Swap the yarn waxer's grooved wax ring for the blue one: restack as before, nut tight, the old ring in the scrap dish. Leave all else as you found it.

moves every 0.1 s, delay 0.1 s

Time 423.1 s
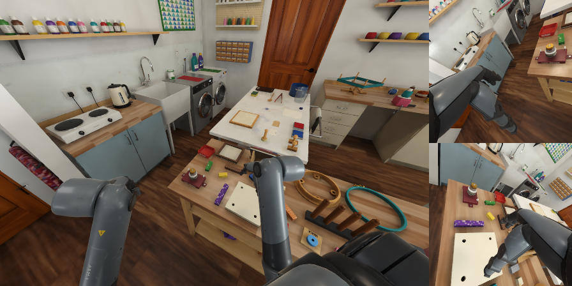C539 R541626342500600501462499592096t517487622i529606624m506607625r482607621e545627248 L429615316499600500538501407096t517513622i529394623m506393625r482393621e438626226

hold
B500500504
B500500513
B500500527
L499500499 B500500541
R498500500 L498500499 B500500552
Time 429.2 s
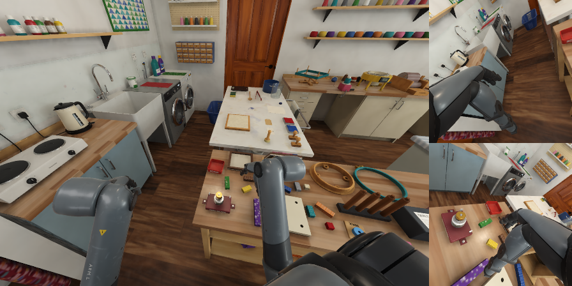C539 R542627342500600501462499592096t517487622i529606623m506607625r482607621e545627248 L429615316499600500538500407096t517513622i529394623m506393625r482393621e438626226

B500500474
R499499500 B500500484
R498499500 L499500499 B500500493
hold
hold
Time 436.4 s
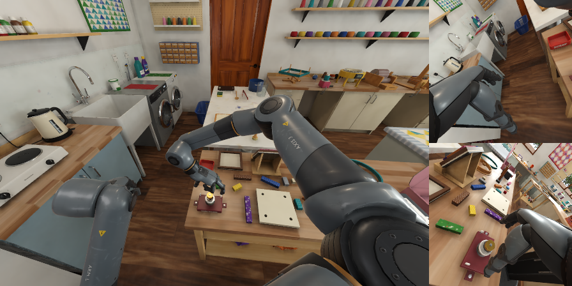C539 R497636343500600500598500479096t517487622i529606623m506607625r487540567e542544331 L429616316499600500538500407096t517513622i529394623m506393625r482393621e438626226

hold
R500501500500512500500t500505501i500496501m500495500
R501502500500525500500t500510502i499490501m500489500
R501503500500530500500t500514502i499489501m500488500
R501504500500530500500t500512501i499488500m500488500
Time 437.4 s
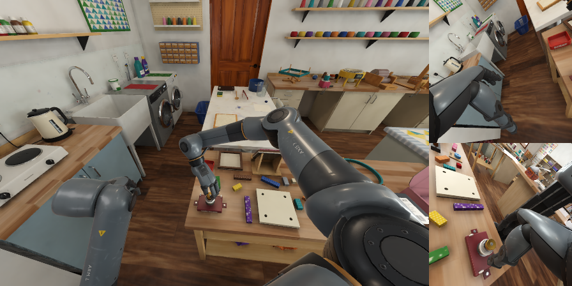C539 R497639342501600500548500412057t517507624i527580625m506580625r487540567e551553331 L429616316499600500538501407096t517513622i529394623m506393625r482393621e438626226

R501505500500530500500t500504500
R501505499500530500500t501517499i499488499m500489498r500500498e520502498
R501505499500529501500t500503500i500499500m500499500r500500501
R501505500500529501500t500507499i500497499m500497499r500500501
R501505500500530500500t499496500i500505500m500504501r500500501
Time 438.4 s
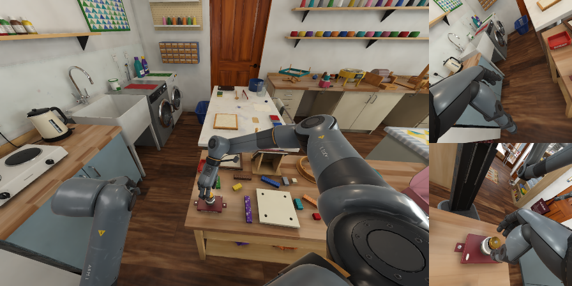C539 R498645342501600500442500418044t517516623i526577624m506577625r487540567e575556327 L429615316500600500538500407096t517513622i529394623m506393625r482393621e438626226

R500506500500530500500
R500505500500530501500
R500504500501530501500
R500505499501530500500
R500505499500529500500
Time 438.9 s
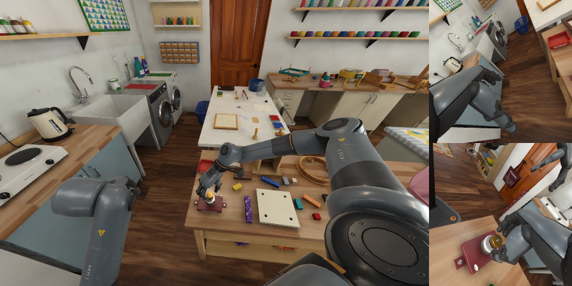C539 R498647342500600500407500462044t517516623i526577624m506577625r487540567e585554322 L429615316499600500538500407096t517513622i529394623m506393625r482393621e438626226

R500504500500529500500e510488495
R500503500500530500500
R500502500500530500500
R499502499500528500500
R499500500501518500500
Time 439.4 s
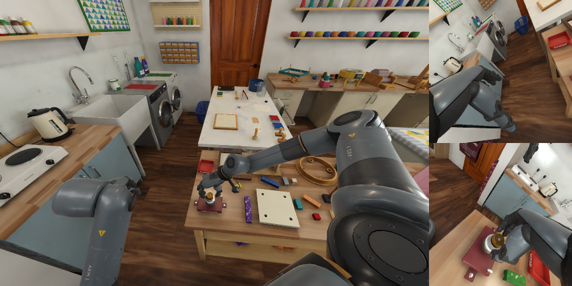C539 R498649342500600500401500516044t517516623i526577624m506577625r487540567e586546321 L429616316499600500538501407096t517513622i529394623m506393625r482393621e438626226

hold
hold
hold
hold
hold
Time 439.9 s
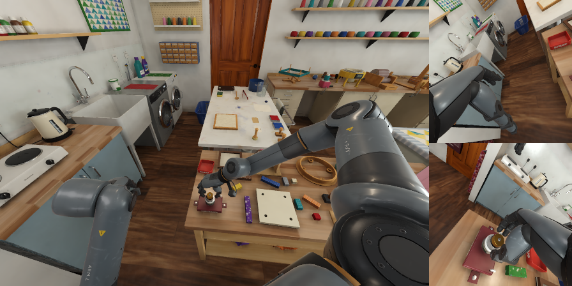C539 R498649342500600500402500521044t517516623i526577624m506577625r487540567e585544321 L429616316499600500538500407096t517513622i529394623m506393625r482393621e438626226

R499499499t500506500i500495500m500494500
R498499498t500511500i499489500m500489500
Rt500512500i499489500m500488500
Rt500510500i499488500m500488500
R500500500t500497500i500495500m500494500
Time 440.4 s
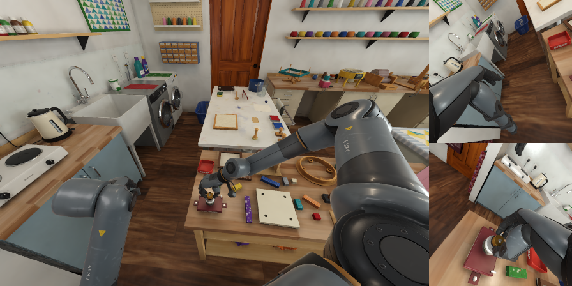C539 R497649341500600500402500521023t517525624i525565625m506565626r487540567e585543322 L429616316499600500538501407096t517513622i529394623m506393625r482393621e438626226

Rt501504499i500498499m500497498
Rt502517495i500494497m500493496r500500498
R501500499500499500500t503529490i499489496m500489494r500500497
R500500499500493500500t503531489i499487496m500487494r500500497
R500500500500485500500i499486496m500486494r500500497
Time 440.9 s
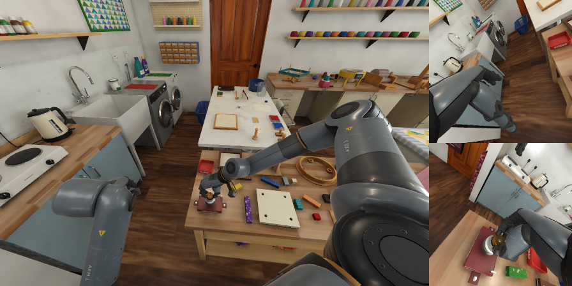C539 R497649341500600500401500517021t517527623i525565624m506564624r487540564e586545321 L429616316499600500538500407096t517513622i529394623m506393625r482393621e438626226

R500499500499473500500r500500497
R500499500500462500500i499485495r500500497
R501500500500451501500m500485494r500500497
R501500500500443501500
R501500500500440500500r500501497
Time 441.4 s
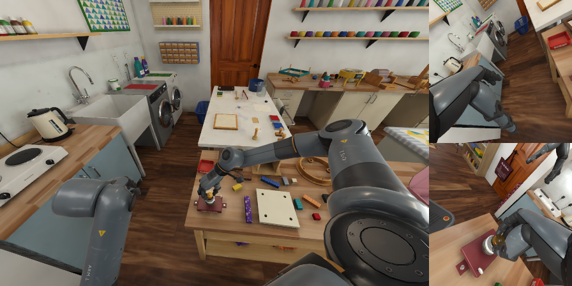C539 R497649341499600500416500445020t517528623i525565624m506564625r487540560e582557323 L429616316499600500538501407096t517513622i529394623m506393625r482393621e438626226

R500500500500439500500
R500500500500439500500e446504517
R501500500500439500500r500501499
R501500500501439499500
R500500500501439499500
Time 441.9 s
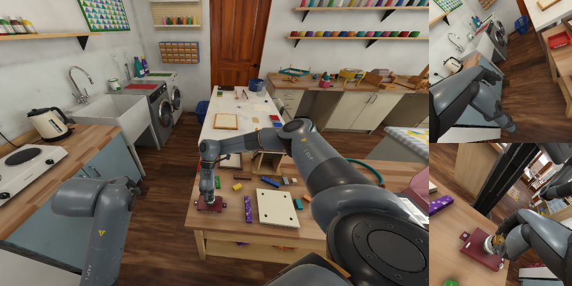C539 R498649341499600500513500401020t517527623i525565624m506564625r487542557e557560330 L429615316499600500538500407096t517513622i529394623m506393625r482393621e438626226

R500500500501438499500
R500500500501439500500
R500500500501439500500
R500500500501439500500e479477499
R500501500501438500500
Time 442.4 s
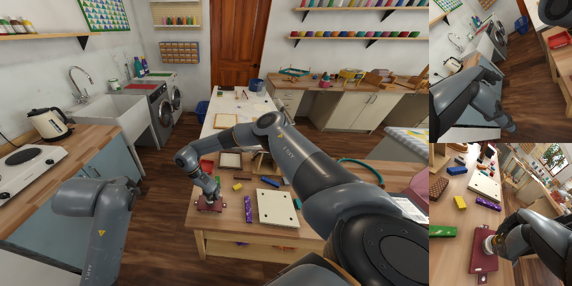C539 R498649342499600499595501469020t517527623i525565624m506564625r487542557e541553331 L429615316499600500538500407096t517513622i529394623m506393625r482393621e438626226

R500500500501438500500
R500500500501439500500
R500500500501439501500
R500500500501438501500
R499500500501439500500e509470496
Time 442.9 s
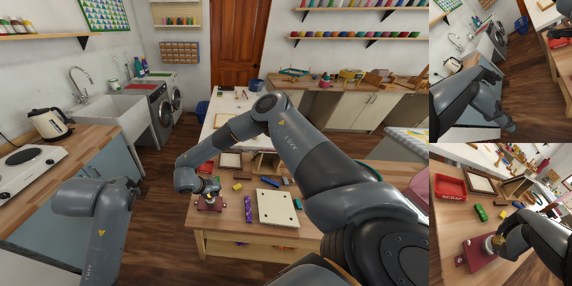C539 R497649342500600500568500573020t517527623i525564624m506564625r487542557e541539330 L429615316499600500538500407096t517513622i529394623m506393625r482393621e438626227

R499500500500440500500
R499500500500440500500
R499500500500440501500
R499500499499439501500e545490496
R499500499499440500500e560504495
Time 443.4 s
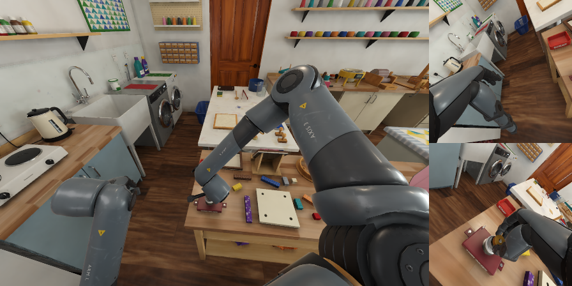C539 R497649342500600499463501593020t516527623i525564624m506564625r487542557e555527328 L429615316500600500538501407096t517513622i529394623m506393625r482393621e438626227

R500500500500444501500e553508493
R500499500501464501500
hold
R499500500500498500500
hold
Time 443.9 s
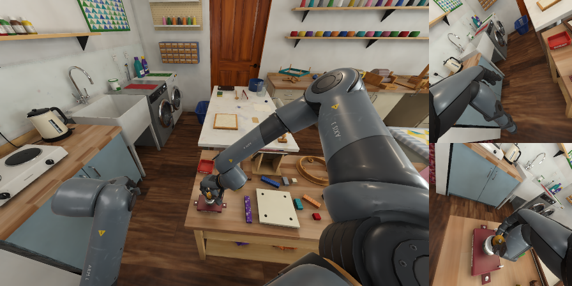C539 R497649341500600501420500560020t516527623i525564624m506564625r487542557e568529325 L429615316500600500538500407096t517513622i529394623m506393625r482393621e438626226

hold
Rt503522493i499489497m500489495e504503500
R499499500t501508498i500496499m500496498
Rt500499500i500501500m500501500
R499499500500505500500t500499500i500501500m500501500
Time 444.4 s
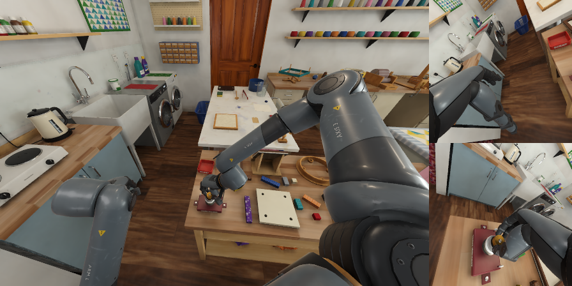C539 R497649341500600500421500561023t516526623i525565624m506565625r487542557e569530325 L429615316499600500538501407096t517513622i529394623m506393625r482393621e438626226

R499500500500525500500t500499500i500502500m500502500
R500501500499547500500t500499500i500503500m500502500
R501501501500559500500t501496500i501506500m500507500r500499501e486528510
R500501501500562499500t501491500i501509500m500510500r500499505
R499500500500561499500t501493500r500499505
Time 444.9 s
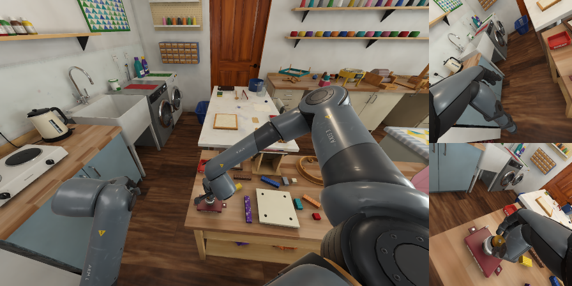C539 R497649342499600499488500599035t517520624i526572624m506572625r487541559e564541329 L429615316499600500538501407096t517513622i529394623m506393625r482393621e438626226

R500500500500561499500t500497500r500499506
R501500500500562499500i500502500r500499505
R502501500500562499500e472525503
R502501499500561499500r500500502
R501500500500560499500r500500501
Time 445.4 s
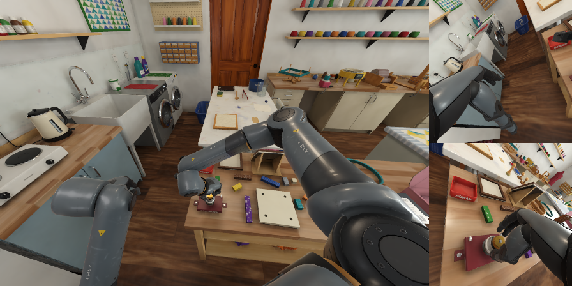C539 R497649342499600500585501552043t517517624i526576624m506577625r487540566e550555331 L429615316499600500538501407096t517513622i529394623m506393625r482393621e438626226

R501500500500560499500
R501500500500560499500
R501500499499560499500
R501500500500560500500
R501500500500560500500
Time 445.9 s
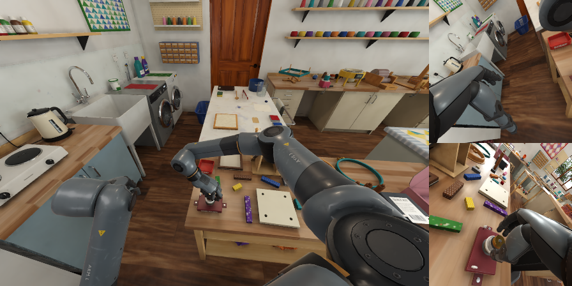C539 R498649342500600500584500446043t517517624i526576624m506577625r487540566e549567330 L429615316499600500538501407096t517513622i529394623m506393625r482393621e438626226

R501500500500560500500
R501500500500560500500
R501500499500560500500
R501500499500560500500
R500500499501560500500
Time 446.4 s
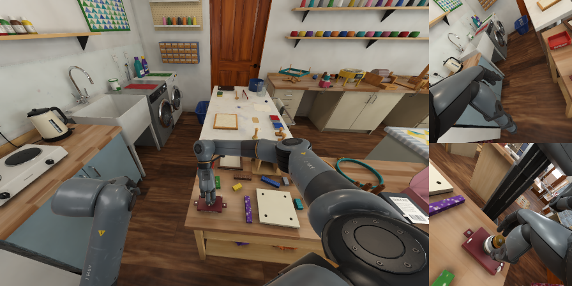C539 R498649342500600500488500401043t517517624i526576624m506577625r487540566e567574326 L429615316500600500538500407096t517513622i529394623m506393625r482393621e438626226

R500500499501560500500
R500499499501560500500
R500499499501560500500
R499499498501559500500t500503500i500498500m500497500
R498499498501549501500t500509500i499492500m500491500
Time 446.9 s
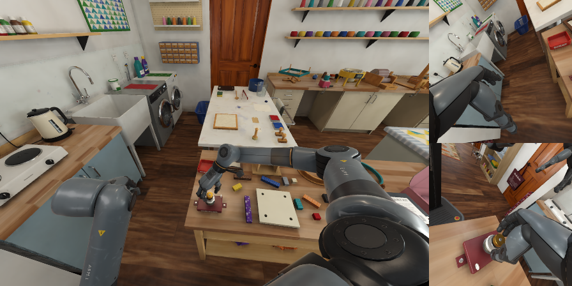C539 R498649341501600499403501476040t517518624i526575624m506575625r487540566e591571316 L429615316499600500538500407096t517513622i529394623m506393625r482393621e438626226

R498499498501538501500t500512500i499489500m500487500e517478493
R498500499501533500500t500502500i500498500m500498499e506469502
R498500500501528500500t501505499i500498500m500498499r500500499e498467507
R499499499500515501500t501509498i500497499m500496498r500500497
Rt501516496i499492498m500492498
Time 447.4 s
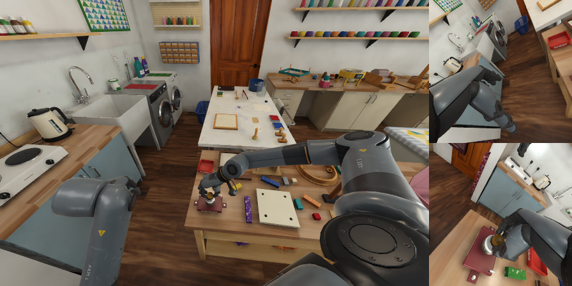C539 R497649341500600500402500521025t517526623i525568624m506567624r487540565e594558316 L429615316499600500538500407096t517513622i529394623m506393625r482393621e438626226

Rr500500497
R499499499500500500500t502514496i499493498m500494498r500500497
Rt502510498i500495499m500495499r500500497
Rr500500497
R500499499500495500500t502512497i500495499m500495498r500500497
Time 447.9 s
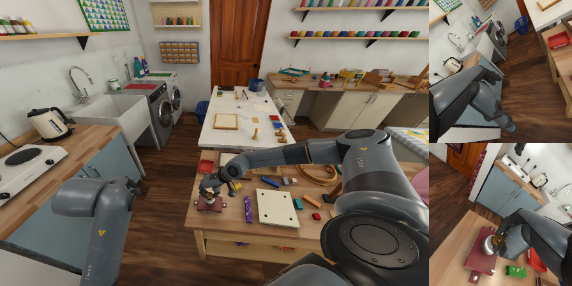C539 R497649341500600500402500521022t516527623i525566624m506565624r487540560e594558316 L429615316499600500538500407096t517513622i529394623m506393625r482393621e438626226

R500500500500483500500t502515496i500494499m500494498
R500500499500472500500t502511497i500496499m500496498r500501498
R500499499500468501500
R500500499500462500500t501512497i500495499m500495498r500501499
R500500499500450500500t501513497i500494499m500494498r500501499
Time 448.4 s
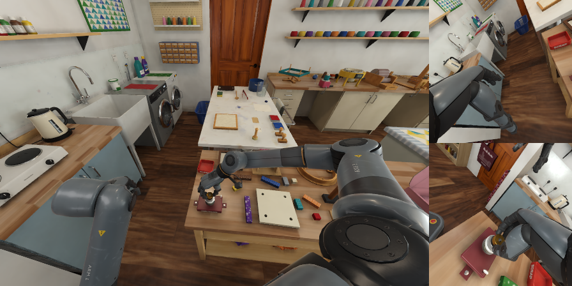C539 R497649341500600500404500473022t517528623i525567624m506565624r487541557e591567316 L429615316499600500538500407096t517513622i529394623m506393625r482393621e438626226

R500499499500442500500t501514496i499493498r500501499
R501500500500439501500r500501499
R501500500500439500500
R501499500500439500500
R501500500501439499500
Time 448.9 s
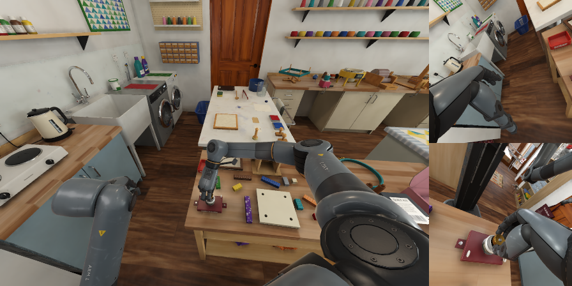C539 R498649341499600499480499402021t516528623i525566624m506565624r486542556e569572326 L429615316499600500538500407096t517513622i529394623m506393625r482393621e438626226

R502500500501439499500
R502500500501439499500
R502500500501439499500
R502500500501439500500
R502500501502439500500
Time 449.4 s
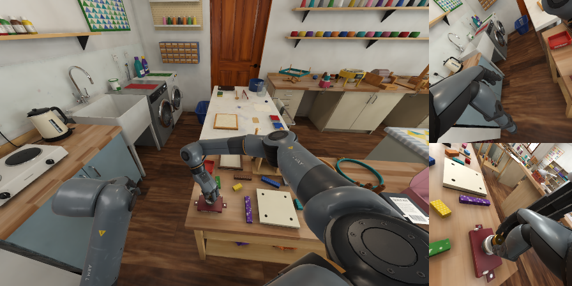C539 R498649342499600499580500440021t517527623i525566624m506565624r486542556e550567329 L429616316499600500538500407096t517513622i529394623m506393625r482393621e438626226

R502500501502439500500
R501500501502439500500
R501500501501439500500
R501500501501439500500e505472502
R501500501501439500500
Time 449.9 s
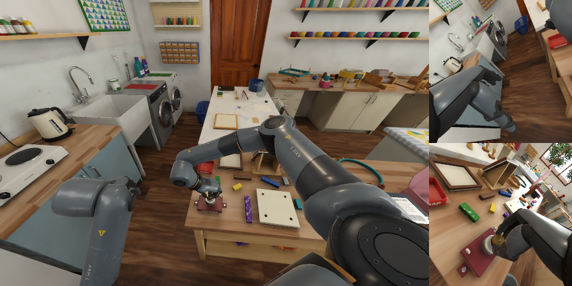C539 R497649342500600500589500546021t517527623i525566624m506565624r486542556e548555331 L429616316500600500538500407096t517513622i529394623m506393625r482393621e438626226

R500500501500439500500
R500499501500440500500
R500499501500440501500
R499500501500439501500i500495499
R499499500500439501500
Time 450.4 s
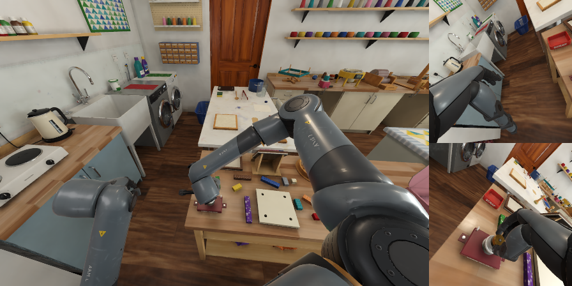C539 R497649342501600500497500600021t517527623i525566624m506565624r486542556e562541330 L429616316500600500538500407096t517513622i529394623m506393625r482393621e438626226

R499499500500440501500t501508498i500498499m500497499
R499500500499440501500t500499500i500499500m500499500e531483487
R499499500500453501500i500501500m500501500
R500499500500476501500t500498500i500501500m500502500
R499499500t500498500i500502500m500503500
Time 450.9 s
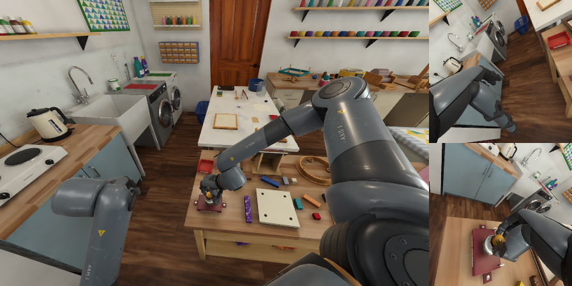C539 R497648341500600500421500561025t517525623i525567624m506566624r486542556e572532325 L429615316499600500538500407096t517513622i529394623m506393625r482393621e438626226

Rt500498500i500503500m500503500
Rt500492500i501508500m500509500r500499504
R501500500500506500500r500498506
R500501500500528500500t500495500r500498508
R500501501500549500500e497526507
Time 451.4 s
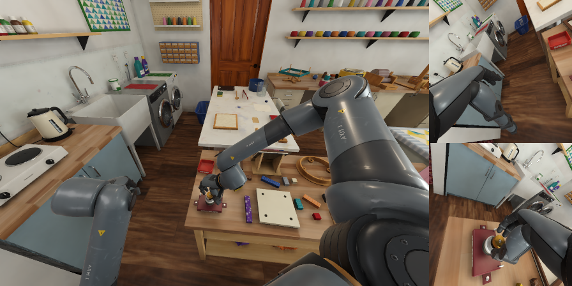C539 R497648341500600500432500573042t517517623i526575624m506576624r487540562e574535325 L429615316499600500538500407096t517513622i529394623m506393625r482393621e438626226

R501500501500559500500r500500504 L500500500
R500499500500561499500
R500500500500562499500i500501501
R499501500501562499500r500500501
R500501500500561499500
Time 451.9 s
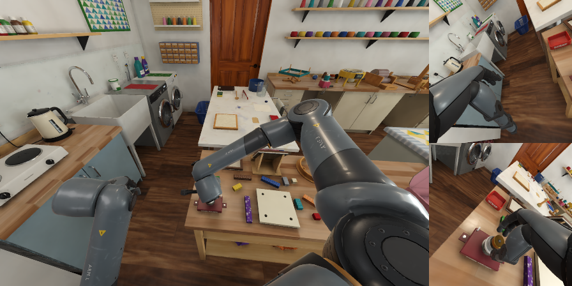C539 R497649342499600500535500594043t517517623i526577625m506576624r487540566e560549331 L429615316499600500538500407096t517513622i529394623m506393625r482393621e438626226

R500500499500561499500
R501500499500561499500
R501500500500561499500
R501500500500560499500
R501501500500559499500e490514498
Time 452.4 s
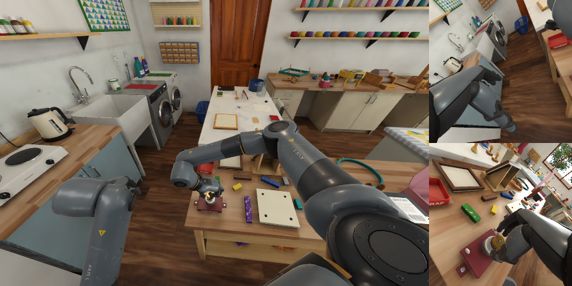C539 R498649342500600500600500497043t517517623i526577625m506576624r487540567e550564330 L429615316499600500538501407096t517513622i529394623m506393625r482393621e438626226

R501501500500560500500
R500499501500560500500
R501500500500560500500
R501500500500560500500
R501500499500560500500
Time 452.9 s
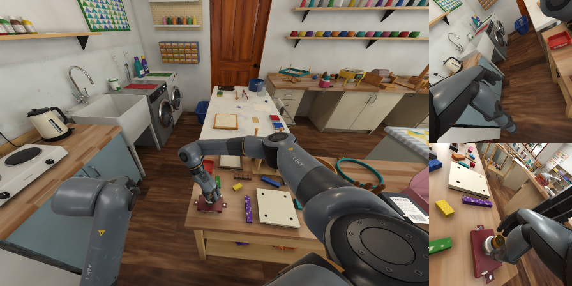C539 R498648342500600500541500409043t517517623i526577625m506576624r487540567e554572328 L429615316499600500538500407096t517513622i529394623m506393625r482393621e438626227

R501500499500560500500
R501500499501560500500
R500500499501561500500
R500499499501561500500
R500499499500560500500
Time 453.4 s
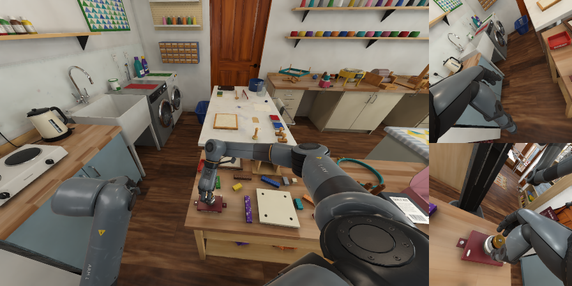C539 R498648341501600500444501417043t517517623i526577625m506576624r487540567e578575321 L429615316500600500538500407096t517513622i529394623m506393625r482393621e438626227

R500500499501560500500
R499500499501558500500t500503501i500496500m500498501
R499499499501548501500t500509501i499490500m500492501
R498499498501537501500t500512500i499488500m500489500e515475495
R498500499501533500500t500503499i500498499m500498499e503464505 L499500500
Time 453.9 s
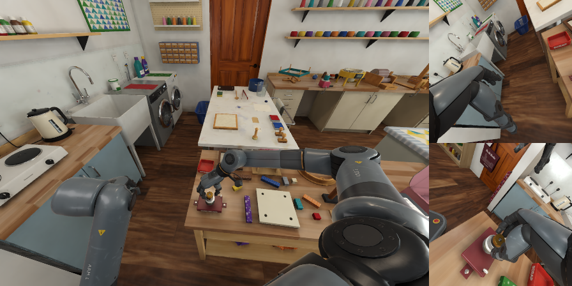C539 R497648341501600499400501497028t517524624i525568625m506569625r487540567e595567314 L429615316499600500538501407096t517513622i529394623m506393625r482393621e438626227

R499499500501526500500t501507498i500496499m500497499r500500498e497465508
R500499499501514501500t501512497i500494498m500496498r500500497
Rt501515496i499492498m500493498
Rr500500497
R499499500t502514496i499492498m500495498r500500497
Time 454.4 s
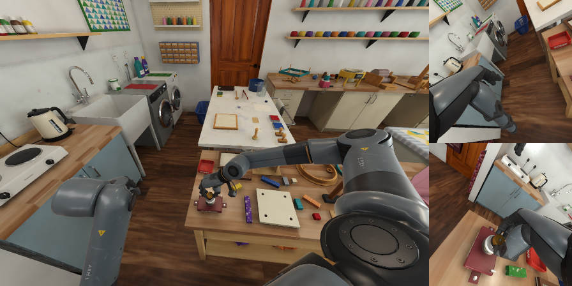C539 R497649341500600500402500521022t516528623i525567624m506566623r487540563e594558316 L429615316499600500538500407096t517513622i529394623m506393625r482393621e438626226

Rr500500497
Rm500495499r500500497
Rr500500497
R498498500
Rr500501498
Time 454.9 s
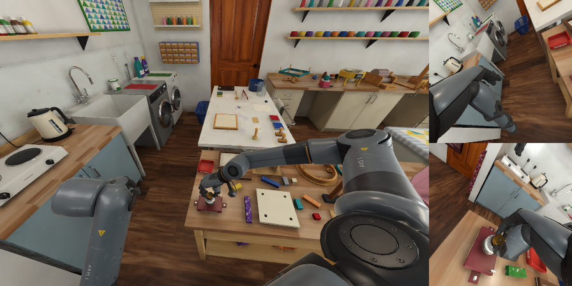C539 R497648341500600500402500521022t516527623i525566624m506565624r487540559e594558316 L429615316499600500538501407096t517513622i529394623m506393625r482393621e438626226

hold
hold
R499499499500487500500t503514496r500501499
R500499500500473500500
R500498500499467501500
R500499499499462500500
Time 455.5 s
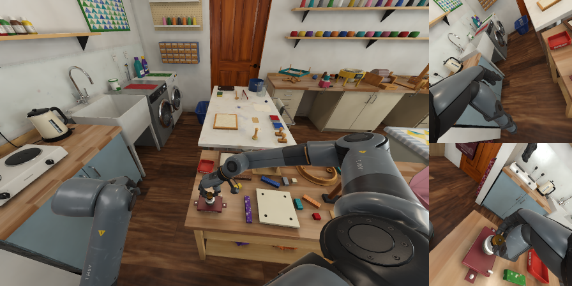C539 R497648341500600500400500496022t517527623i525566624m506565624r487542557e594564315 L429615316499600500538500407096t517513622i529394623m506393625r482393621e438626226

R500499499500452500500
R500499499500443501500
R500499499500440501500
R501499499500439500500
R501499499501439500500
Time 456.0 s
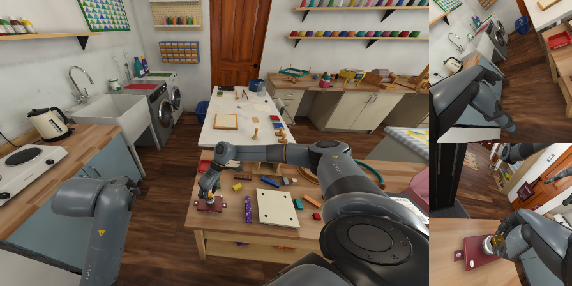C539 R497648341499600500455499411022t517527623i525566624m506565624r487542557e575572323 L429615316499600500538500407096t517513622i529394623m506393625r482393621e438626226

R501499500501439500500
R501499500501439499500 L501499499
R501499500501439499500
R501499500501439499500
R502499500501439499500
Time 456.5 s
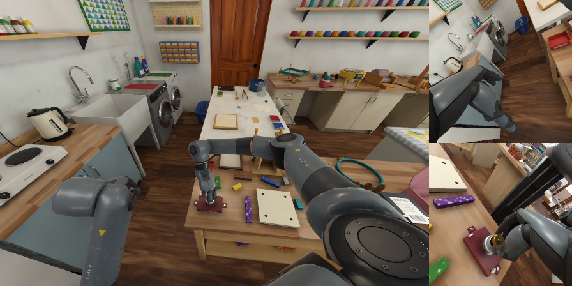C539 R497648342499600499551500414022t517527623i525566624m506565624r487542557e552569329 L429615316499600500538500407096t517513622i529394623m506393625r482393621e438626226

R502499501501439500500
R501499501501439500500
R501499501501439500500t500514496m500496498r500501500
R501499501501439500500 L501500500
R500499501501440501500
